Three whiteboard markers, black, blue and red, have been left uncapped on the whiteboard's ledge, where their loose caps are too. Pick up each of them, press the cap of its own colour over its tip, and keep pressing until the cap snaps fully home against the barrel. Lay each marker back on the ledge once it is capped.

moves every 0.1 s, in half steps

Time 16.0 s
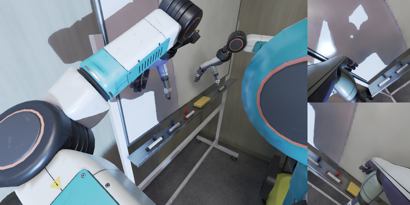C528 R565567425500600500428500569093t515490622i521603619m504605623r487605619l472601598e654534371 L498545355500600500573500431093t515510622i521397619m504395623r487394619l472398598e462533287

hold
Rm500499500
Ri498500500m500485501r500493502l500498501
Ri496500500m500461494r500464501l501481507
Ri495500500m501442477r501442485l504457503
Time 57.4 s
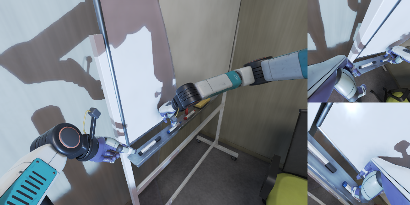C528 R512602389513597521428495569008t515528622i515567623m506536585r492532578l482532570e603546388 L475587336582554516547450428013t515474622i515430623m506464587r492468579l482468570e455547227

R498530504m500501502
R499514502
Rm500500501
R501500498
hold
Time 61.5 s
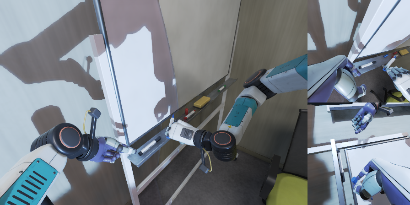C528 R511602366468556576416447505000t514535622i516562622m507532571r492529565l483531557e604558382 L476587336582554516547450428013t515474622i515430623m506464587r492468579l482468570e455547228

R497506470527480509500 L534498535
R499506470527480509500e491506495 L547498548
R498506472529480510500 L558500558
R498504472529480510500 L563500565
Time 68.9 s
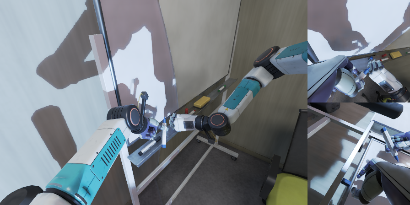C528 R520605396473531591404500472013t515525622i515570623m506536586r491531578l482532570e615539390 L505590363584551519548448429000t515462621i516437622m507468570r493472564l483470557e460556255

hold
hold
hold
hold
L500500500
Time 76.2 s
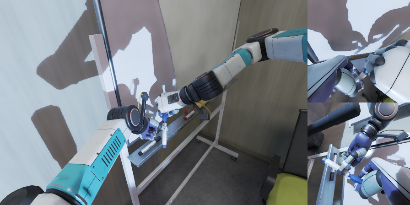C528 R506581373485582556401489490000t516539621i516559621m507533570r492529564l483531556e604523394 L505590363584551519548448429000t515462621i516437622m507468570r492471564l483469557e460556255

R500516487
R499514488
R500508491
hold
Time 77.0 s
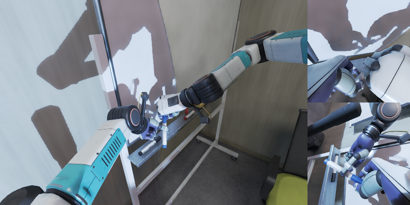C528 R506583372485581556401489490000t516539621i516559621m507533570r492529564l483531556e603524394 L505590363584551519548448429000t515462621i516437622m507468570r492471564l483469557e460556255

hold
hold
Lt501493498i501507499r500500499l500500501
Lt501500500i500499500r500500501l500500501
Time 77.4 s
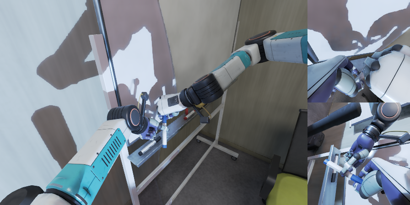C528 R506583372485582556401489490000t516539621i516559621m507533570r492529564l483531556e603524394 L505590363584551519548448429000t515462621i516437622m507468570r492471564l483470557e460556255

Lt500501500r499500500l501500500
Lr500500499l501500500
Lt500501500i500500499r500500499
Li500499500
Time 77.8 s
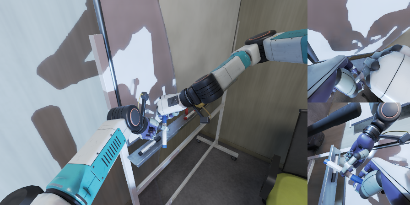C528 R506583372485582556401489490000t516539621i516559621m507533570r492529564l483531556e603524394 L505590363584551519548448429000t515464622i516435622m507468570r492471565l483470556e460556255

Lt500503499i500497500
Lt500503500
Lt500502500
hold
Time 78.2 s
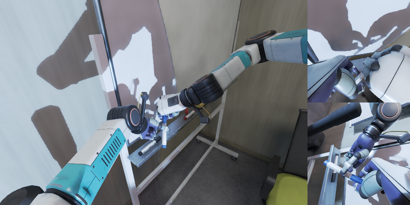C528 R506583372485582556401489490000t516539621i516559621m507533570r492529564l483531556e603524394 L505590363584551519548448429002t515467621i516432622m507468570r492471565l483470556e460556255

R509502505 L493496496t500501500
R528506512 L483488494501504503500
R539508520495506502500 L478484491500504504500
R540510527485514504500e552496495 L480484490499504506500t501504500i500498500m500499507r500500503l500501504
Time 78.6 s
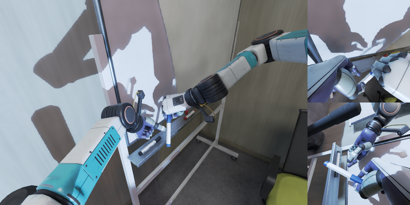C528 R512584375486583554401488493000t516539621i516559621m507533570r492529564l483531556e609525394 L502588361583553517547449428003t515468621i516432622m507468570r492471565l483470556e459555254

R531510531478518504500e546492494 L483488494500504504500t500507501i499497501m500499506r500501506l500499508
R521508533475520505500t503515494e537492494 Lm499498511r499498509l500499507
R516508530474522507500 L500500500m499498507r499498507l500498509
R517506529474524507500 Lt500502500r499499504
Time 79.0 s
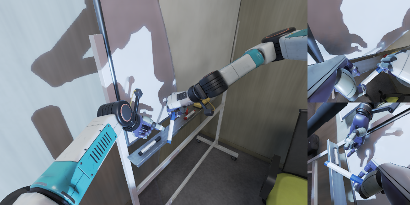C528 R517587382490591539402484512000t516539621i516559621m507533570r492529564l483531556e618523392 L500587361583554516547450427012t515474622i515429623m507466581r492470574l483469566e459553253

R518508527473522504500 Li500501500m500499503r500499503l500499506
R515508528472522506500 Lm500499503r500499503l500499502
R515508528474522507500 Lm500499503l500499502
R518508527475522505500 Lm500499503l500499502
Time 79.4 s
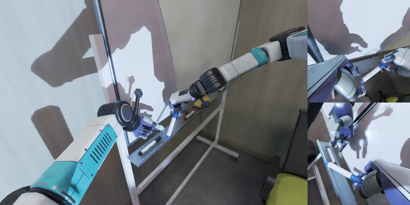C528 R521589387491597521407484532000t517539621i516559621m507533570r492529564l483531556e624523391 L500587361582554516547450427013t515475622i515430623m507465584r492469578l482468569e459553253

R518508527475522505500 Lm500499503
R517510529474522507500
R515512528472522506500
R516516530472522506500
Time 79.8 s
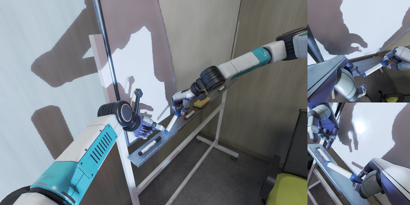C528 R524592393488599502414488550000t517539621i516559621m507533570r492529564l483531556e629523389 L500587361582554516547450427013t515475622i515430623m507464587r492469578l482468570e458553253

R512524533474522507500
R510536534475522505500
R504550531480518504500
R492564525489510504500e475520505
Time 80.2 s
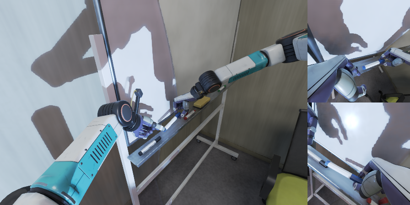C528 R525601399484598488423495563000t517539621i516559621m507533570r492529564l483531556e630525389 L500587361582554516547450427013t515475622i515430623m507464587r492469578l482468570e459553253

R487564516
R491550509
R498538504
R499530502
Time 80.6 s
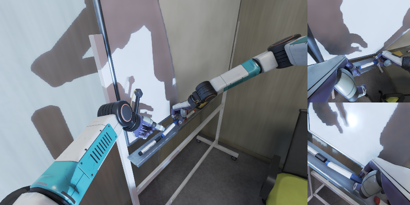C528 R524612401483598487423495564000t517539621i516559621m507533570r492529564l483531556e625529390 L500587361582554516547450427013t515475622i515430623m507464587r492469578l482468570e459553253

R500522500
hold
hold
R500502500t501510495i501490497r500500499
R500502500497500501500t500503498i500497499
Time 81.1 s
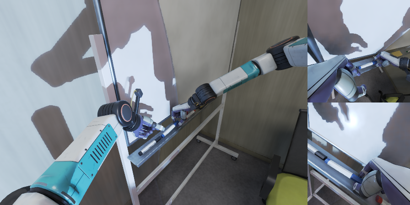C528 R524614401483598488423495564000t517540621i516559621m507533570r492529564l483531556e624531390 L500587361582554516547450427013t515475622i515430623m507464587r492469578l482468570e459553253

Rt500499500i500501500r499500500
R500500500r499500500
Rt500499501r500500499
R500498500t500499500i501500500r500500499
R500496500t500496500i500502500
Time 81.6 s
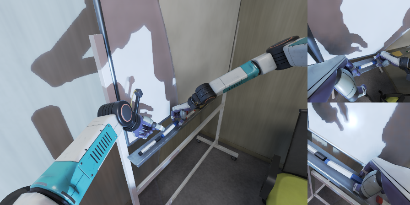C528 R523614401483598487423495564000t516538621i516561622m507533570r492529564l483531556e624531390 L500587361582554516547450427013t515475622i515430623m507464587r492469578l482468570e459553253

R500492500t501495500i500503500
R500476500t500497500
R502460501t500501500i500499500
R505444503504500497500t500502500i500497500
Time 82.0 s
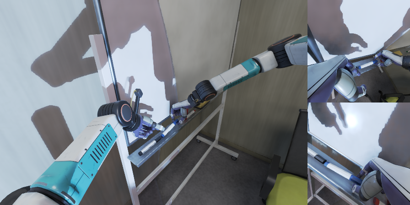C528 R523610402483598487423495564000t517534621i516564622m507533570r492529565l483531556e625529390 L500587361583554516547450427013t515475622i515430623m507464587r492469578l482468570e459553253

R511438505508502493500
R521452515515504488500i500497500 L501498498
R529474526520506483500i500497499e506480501
R531490531522506479500t500503499i500496499
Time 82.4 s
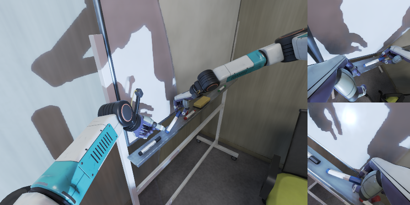C528 R528599405491600497425495566000t517534621i516562622m507533570r492529565l483531556e629523389 L500587361583554516547450427013t515475622i515430623m507464587r492469578l482468570e459553253

R530496533524506479500
R531498531524506479500
R532500530524506479500t500504499
R527514527521504481500i500497499
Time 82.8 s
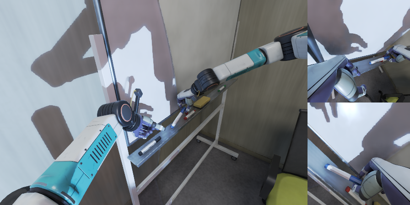C528 R535599412505599513427495568000t517534621i516561622m507533570r492529565l483531556e628523390 L500587361582554516547450427013t515475622i515430623m507464587r492469578l482468570e458553253

R521528522516504486500i500496499
R511532514509502491500
R501528507504500497500t501504499
R499518502t501505499
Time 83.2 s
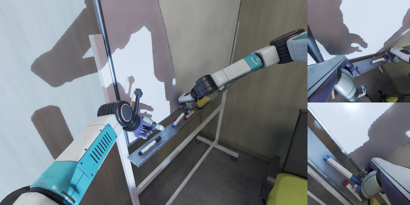C528 R539605417515596522428495569000t517535621i516561622m507533570r492529565l483531556e625525390 L500587361582554516547450427013t515475622i515430623m507464587r492469578l482468570e458553253

hold
Ri501496499
hold
Rt500505498
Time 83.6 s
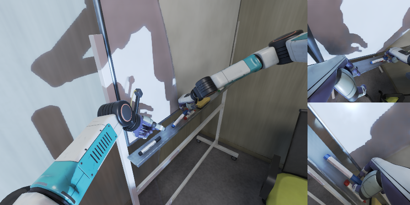C528 R538606417514596523427495569000t517535622i516561622m507533570r492529565l483531556e625526390 L500587361582554516547450427013t515475622i515430623m507464587r492469578l482468570e458553253

hold
hold
Ri500496499
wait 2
Rt499506498i500503500m500503516r499502513l499501514
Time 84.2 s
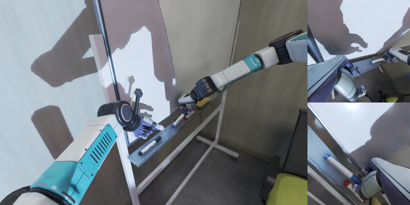C528 R538606417514596523428495569000t517536621i516561621m507533570r492529565l483531556e625526390 L500587361582554516547450427013t515475622i515430623m507464587r492469578l482468570e459553253

Rt500512496i501497499m500502512r500502509l500501511
Rt501516493i502489497m500501505r500501502l501501505
Rt501512495i502486497m500499496r500499496l502500497
R496498496496500503500r500499496
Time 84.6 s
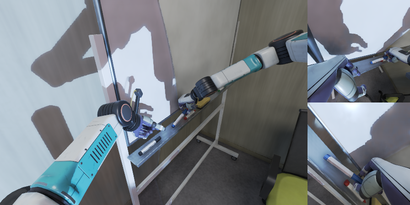C528 R538606417514596523428495569000t516539620i516562622m507534579r492530572l483531564e625526390 L500587361582554516547450427013t515475622i515430623m507464587r492469578l482468570e459553253

R488498487492498507500m500499496r500499496l501500496
R481500479487494512500t501513495m500499496r500499496l501500497
R474500471483492516500m500499496r500499496l500500497
R465504462480492517500t502514495m500499496r500500496l500500497e495500502
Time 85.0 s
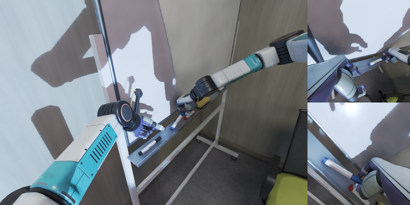C528 R534606413506599514426495567000t515538621i516561622m507533574r492528568l483531559e626526390 L500587361582554516547450427013t515475622i515430623m507464587r492469578l482468570e458553253

R458508454480492517500e485504504
R456514453485494512500i502487496m500500497r500500497e478512504
R466520461r500500497e473516504 L501498498
R479526476
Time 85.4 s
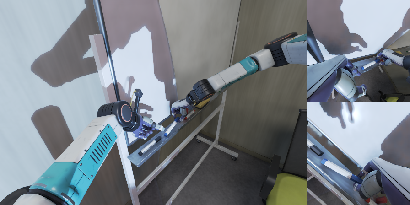C528 R525609403497600504423495564000t515538621i517561622m507532571r492528565l483531557e621528391 L500587360582554516547450428013t515475622i515430623m507464587r492469578l482468570e459553253

R491528491499500502500
R499524497t501508497i500494498r500500499
Rt499500500i499500500r500500501
Rt500499500i500501500
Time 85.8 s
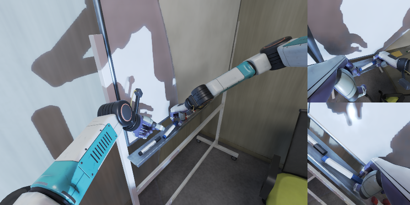C528 R523614402496600503423495564000t515538621i516562622m507532571r492528565l483531557e619531391 L500587361582554516547450427013t515475622i515430623m507464587r492469578l482468570e459553253

hold
Rt500498500i501500500
Rt500498500
Rt500493500i500504500m500500501l500500501
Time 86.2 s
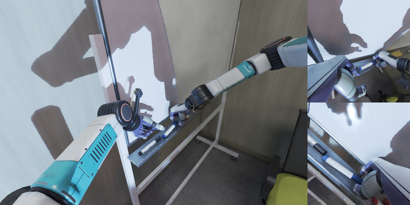C528 R523614402496600503423495564000t516537621i517564622m507532571r492528566l483531557e619531391 L500587361583554516547450427013t515475622i515430623m507464587r492469578l482468570e459553253

Rt500486501i499510501m500502505r500500503l500500502
Rt500482502i499512501m500502507r499502506l500500508
Rt500482502i499508501m499502512r499502507l500500506
R501502498t499485501i499502500m499502509r499501506l500501509
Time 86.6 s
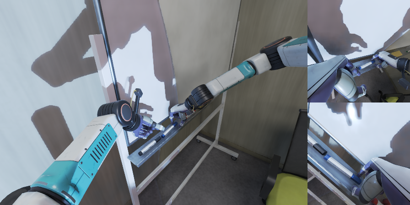C528 R523614402496600503423495564012t516528621i516576623m507534578r492530571l483531563e619531391 L500587361583554516547450427013t515475622i515430623m507464587r492469578l482468570e459553253

Rt499486501m500502505r500501503
Rt499486502i500498500m500501503r500501503l500501505
Rt499486502i500498500m500501503r500501503
Rt499485503i500497500l500501502
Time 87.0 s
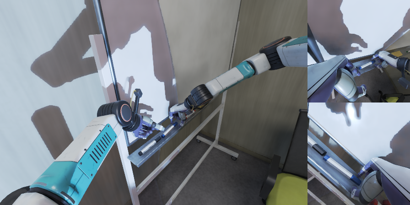C528 R523613402496600503423495564014t516526620i515574623m506536584r491531577l482531568e618531391 L500587361583554516547450427013t515475622i515430623m507464587r492469578l482468570e459553253

Rm500501502l500501502
Rt499485503l500501502
Rt499487502i500498500m500500501
R504488496t500497501
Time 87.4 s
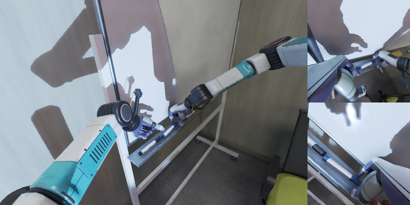C528 R523613402496600503423495564014t515525622i515571623m506536587r491531578l482532570e618531391 L500587361583554516547450427013t515475622i515430623m507464587r492469578l482468570e459553253

R502466496t500498501i500497500
R507444504504500497500t500503500i500496500
R517430511507502495500i500494499
R535446529513506488500t501511497i501488498m500499497r500499497l501500499
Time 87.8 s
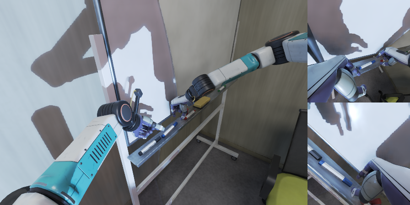C528 R526601404499600507424495565010t515526622i515565623m506536587r491531578l482532570e622526391 L500587361583554516547450427013t515475622i515430623m507464587r492469578l482468570e459553253

R555472550521510481500t500502500i499500500m499500500r500500499l500500501e521476497
R561498557523510480500t500503499i500499500m500500499
R552512553521508481500t500508498i501494499m500499497r500499496l501500498
R530528533513506488500t500499500i500503500m500500501r500500501l500500501
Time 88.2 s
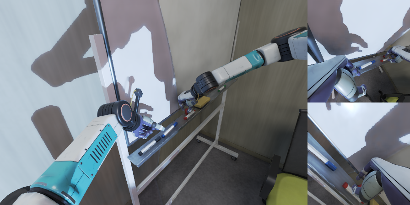C528 R537601415513597520427495569002t516531621i516562622m506536585r491531577l482532570e626523390 L500587361582554516547450427013t515475622i515430623m507464587r492469578l482468570e459553253

R509534513r500500501
R498524504
R498508499
Rt500499501
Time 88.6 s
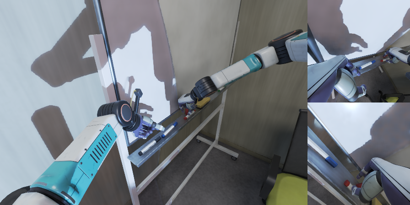C528 R538606417514596522428495569007t515529621i515567623m506536587r491531578l482532570e625526390 L500587361582554516547450427013t515475622i515430623m507464587r492469578l482468570e459553253

R501500498
hold
R500512500
R500528500
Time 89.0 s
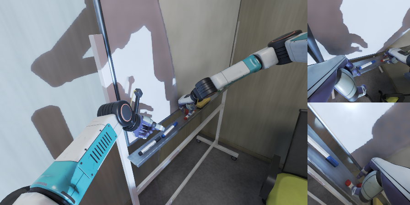C528 R538608417514596522428495569008t515528622i515567623m506536587r491531579l482532570e624526390 L500587361582554516547450427013t515475622i515430623m507464587r492469578l482468570e459553253

R500536500
R501534498t500502500i500498500
R504520497
R504506496t500506498i500494499m500500499r500500498l501500500
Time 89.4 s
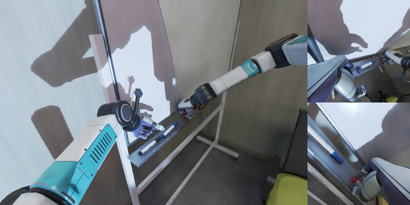C528 R538613417514596522428495569004t514531622i515565623m506536587r491531579l482532570e623529390 L500587361582554516547450427013t515475622i515430623m507464587r492469578l482468570e459553253

Rt502511497i502488498m501499496r500499496l501500497
Rt503516494i503482495m501498496l502499496
Rt502516494m501498496r500499496
R501502498t502517494i502483495m500498496r500499496l502500496
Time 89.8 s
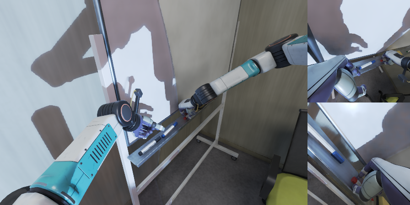C528 R539614416514596522428495569000t515534621i516561622m507534582r492530575l483531566e623529390 L500587361582554516547450427013t515475622i515430623m507464587r492469578l482468570e459553253

Rm500498496r500499496l501499496
Rm500499496r500499496l501499496
Rm500499496r500499496l501499496
Rt503516494m500499496r500499496l501500497
Rm500499496r500499496l501500497
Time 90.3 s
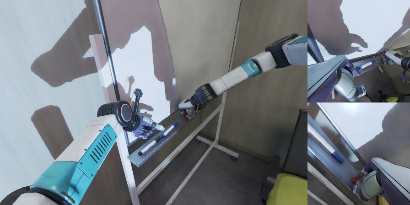C528 R539614416514596522428495569000t514534621i516560622m507532576r492529569l484530560e623529390 L500587361582554516547450427013t515475622i515430623m507464587r492469578l482468570e459553253

Rm500499496r500499496
R504486497
R505464494m500500497r500500496l500501499
R504442484506498501500t502513496i502489497e518472500
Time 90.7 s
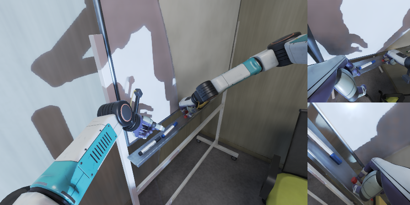C528 R539609415514596523428494569000t515534621i516560622m507532572r492528566l484530558e625528390 L500587361583554516547450427013t515475622i515430623m507464587r492469578l482468570e459553253

R501434471512494504500t502508498i501495499m500501498l500501499
R493450461518486505500i501494499
R486478453524482505500t501510497i501491498m500501499r500501498
R482496446527480509500t501512495i501489497r500501498
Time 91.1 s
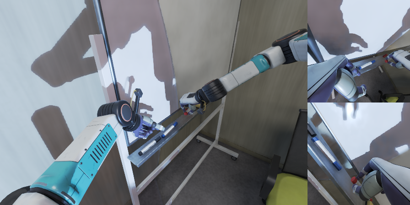C528 R537600407507592539421481559000t515534622i516560622m507533571r492529565l483531556e628525390 L500587361583554516547450427013t515475622i515430623m507464587r492469578l482468570e459553253

R479502444529480510500t501512496i501491498m500500499
R478504446529480510500i502490497
R480504447529480510500t501510497i501491498
R481504448529480510500t501509497i501492498
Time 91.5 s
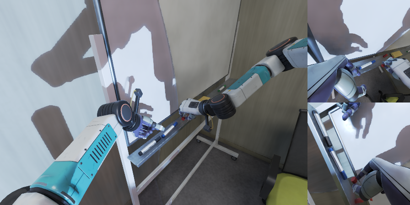C528 R532600396493581558416464540000t515534621i516561622m507533570r492529564l483531556e625532389 L500587361582554516547450427013t515475622i515430623m507464587r492469578l482468570e459553253

R480504450529480510500t501507498i501494499e476530499
R479504449529478510500e470530498
R479506449529478510500m500500501l500500501
R480506450527480509500t501508497i501493498
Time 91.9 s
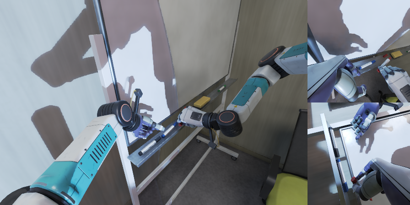C528 R526601385477566571414452518000t515534622i516561622m507532570r492529564l483531556e619539389 L500587361582554516547450427013t515475622i515430623m507464587r492469578l482468570e458553253

R482506451527480509500
R480506450529480510500l501500501
R480506450529480510500e466532492
R480506450529480508500t500507498e463528493
